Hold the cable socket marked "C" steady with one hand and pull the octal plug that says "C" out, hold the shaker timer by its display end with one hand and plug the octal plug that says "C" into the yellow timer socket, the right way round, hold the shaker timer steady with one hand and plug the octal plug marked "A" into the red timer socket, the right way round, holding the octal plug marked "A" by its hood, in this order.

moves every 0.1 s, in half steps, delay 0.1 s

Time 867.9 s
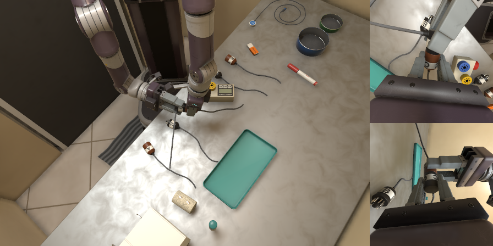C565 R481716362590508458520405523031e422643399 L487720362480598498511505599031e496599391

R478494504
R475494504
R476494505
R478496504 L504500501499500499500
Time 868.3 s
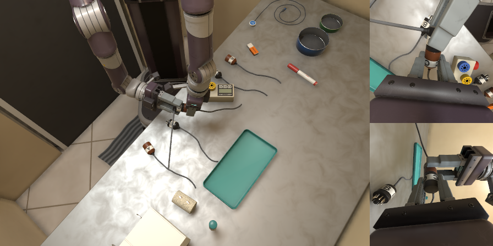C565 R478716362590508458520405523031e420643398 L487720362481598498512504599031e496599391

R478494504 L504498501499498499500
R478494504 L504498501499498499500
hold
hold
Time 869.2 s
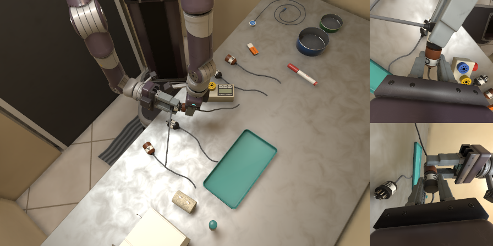C565 R475715362591508458520405524031e416641396 L486720362480598497511505599031e496599391

R486496501
hold
hold
hold
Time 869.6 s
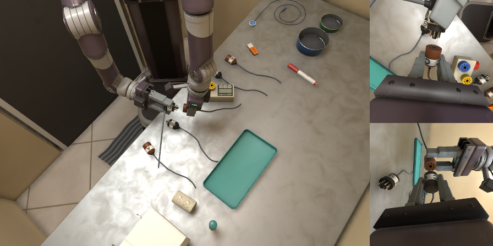C565 R471715362590509457520405523031e415641396 L487720362481598497511505599031e496599391

hold
hold
Re496506507
R499498501e491508519
Re490510529
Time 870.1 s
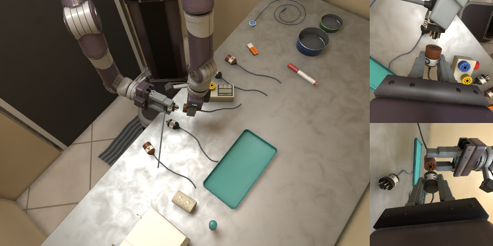C565 R471715362590508457520405523031e415641397 L487720362481598497511505599031e496599391

Re489510530
R499498501
hold
Re489512533
R497496506497500503500
R494494513492502509500
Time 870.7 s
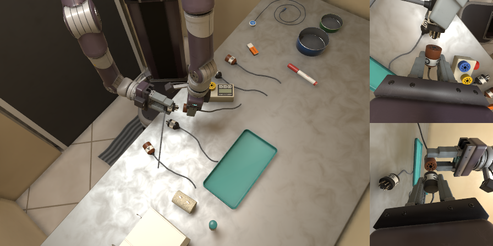C565 R471715362590509457520405523031e415641397 L487720362481598497511505599031e496599391

R487488523486504522500
R478484539478506537500
R473478551471506547500 L503498500500504500500
R470476560469504555500 L512500495500508497500
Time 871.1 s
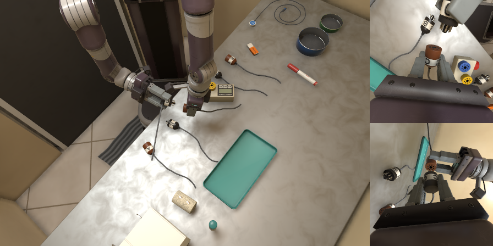C565 R467712369584523451544417536031e418629397 L487720362480598497512505599031e496599391

R469474564469500558500 L533506484498518493500
R469474567472494561500e487410634 L559514470498532490500
R480476570475488561500e471414676 L581520458498540487500
R489476590475478566500 L592524451498542485500
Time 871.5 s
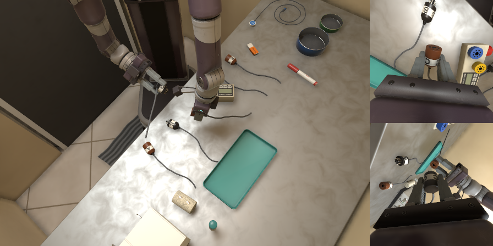C565 R463707380573542446568447550031e420613411 L499723355486599501532504595031e502605389

R508482596474468571500 L585528472496540483500
R539500573480462560500 L566538508495536485500
R563512543487460553500 L533544541495532488500
R574520526488458552500 L494544567498526490500
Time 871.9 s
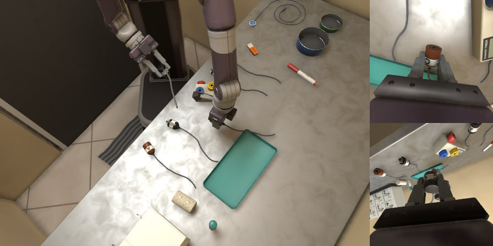C565 R468706394562563453569485571031e423602428 L512730354494600501554503584031e507613389

R579524517491458551500 L472542569500518492500
R581526514494458551500 L475540545500510494500
R587528514501456550500 L488536522
R593530514508456548500 L497524506
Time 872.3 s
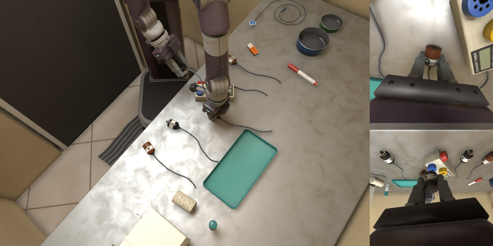C565 R485712397547581466545512589031e436599432 L509739365499600501564500577031e505616389

R584526508511460542500 L500512503
R568520508510466531500 L499502501
R554516511514472518500
R545512513517478505500
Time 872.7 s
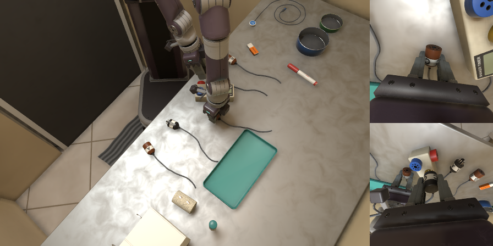C565 R503719399529595485513512598031e451607429 L509742365499600500564500577031e505619389

R534506510515484495500
R523502507514490491500
R513500504510494492500
R504500501
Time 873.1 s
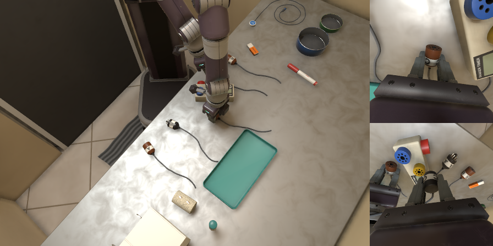C565 R509720400533594497504502600031e451614428 L509742365499600501564500577031e504619389

hold
R499498501
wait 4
R496498502
hold
hold
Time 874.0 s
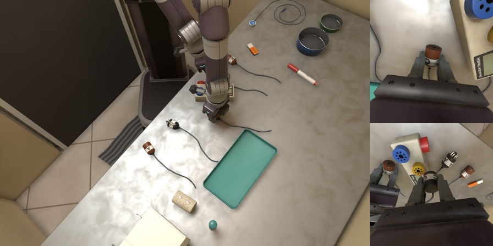C565 R510720400533594497504501600031e451614428 L509742365499600501564500577031e504619389

R497496503
hold
L499498501500500500523
hold
hold
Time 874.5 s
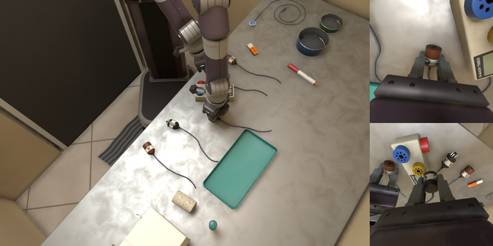C565 R509720400533594497504501600031e450614428 L509742365499600501564500577053e505619389

hold
R497498503 L499496501
R492494506 L499488501
R484486512 L500474503500502500500
R462472525 L510448504496510499500
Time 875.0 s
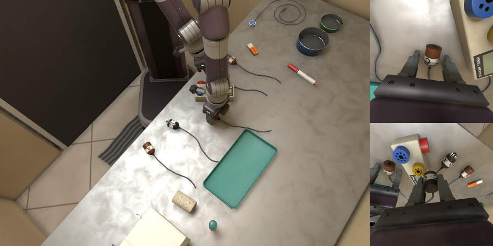C565 R509719401533594497504501600031e450612428 L509740365499600501564500577054e505617389

R444458538 L526426507493520496503
R430448547 L544422508488538492500
R422444551 L557430508485556489504
R427444542 L560442508484564485500
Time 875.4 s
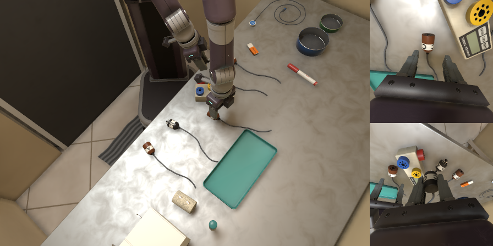C565 R499712407534594497504502600031e443602433 L514728365501600495575502566057e508605391

R442452526 L556454507485564484503
R481478497 L544464505488558484500
R520508469 L536470502491550483500
R544524454501500501500 L533476503492544482503
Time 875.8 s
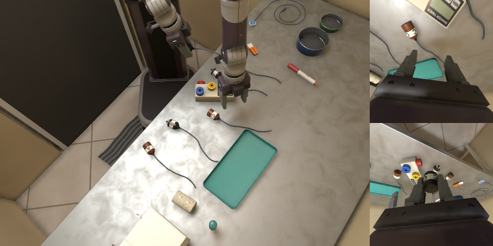C565 R488703412534594497504502600031e435592437 L526718367506598482597499526064e515595397

R558530445 L534474504493548478500
R568534440 L536468505492556474500
R568536440 L534468507493560469500
R562532443 L532472507494560468505
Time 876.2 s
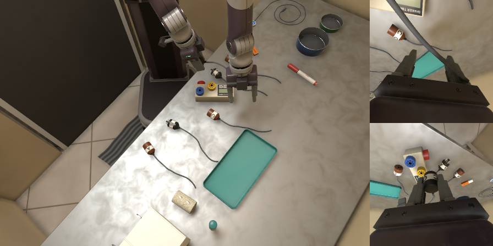C565 R500710401532595499503500600031e444602429 L533713367512595472598484489067e517592404

R543522458 L533472505495560466500
R526512475 L531472504497560465500
R511502491 L527474506497558465500
R503498500 L524474506495556466504
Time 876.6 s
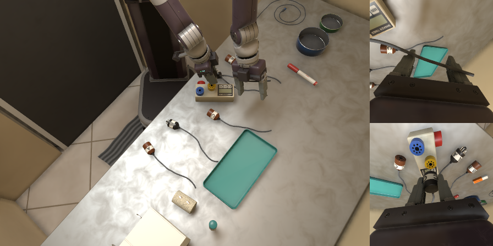C565 R510716391533594498504501600031e449614424 L540707367519590461578462450072e519588408

L526474507495556466500
L527474506495558466500
L524476506497558465500
L523474507497558462504
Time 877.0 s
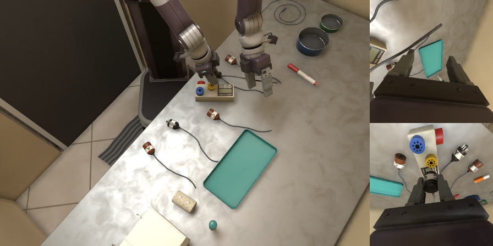C565 R511716391533594498504501600031e450614423 L547701368522582448533443425076e525586415

L522474509497558462500
L520476513498558463500
L515480516498558463500
L509482517497560465504
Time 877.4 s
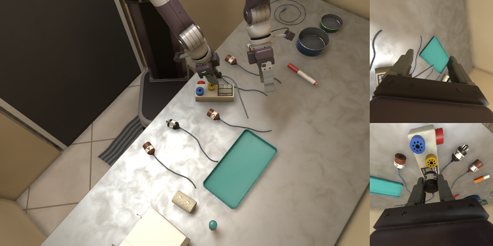C565 R511716391533594498504501600031e450614423 L552697370518576437483440422080e530586421

L500488518497560465500
L488496522498560466500
L480504519497560468500
L474508517498562469500
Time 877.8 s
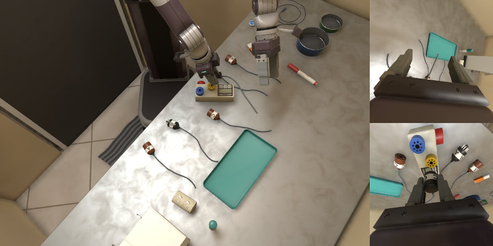C565 R511716391533594498504501600031e450614423 L551695374507571430437449442084e535587426

L471510514497564470500
L472510513497564473500
L472510513496564475500
L472510513496564475500
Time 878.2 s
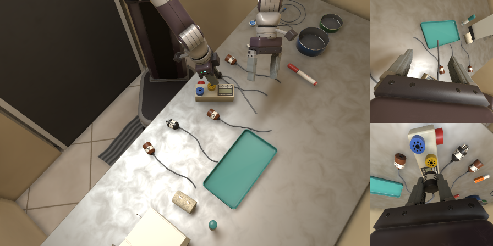C565 R511716391533594498504501600031e450614423 L546698376489570429409465480084e539590429

L471510514497564476500
L471510514497564479500
L474510514496566480500
L474510514495568482500
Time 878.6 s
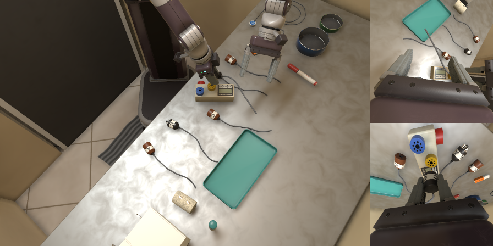C565 R511716391533594498504501600031e450614423 L540700379469571437405481526084e542593428

L472510516495568485500
L474510517495568488500
L477508517497568489500
L477508517497568489500
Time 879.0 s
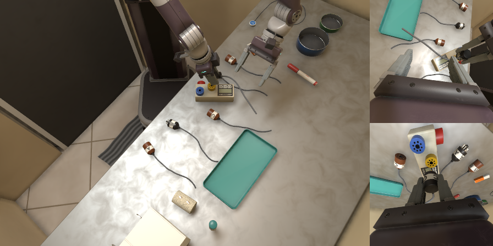C565 R511716391533594498504501600031e450614423 L535703382449573455429493570084e544597424

L477508517497568492500
L478508518497568494500
L481506518497568494500
L484506518498566496500
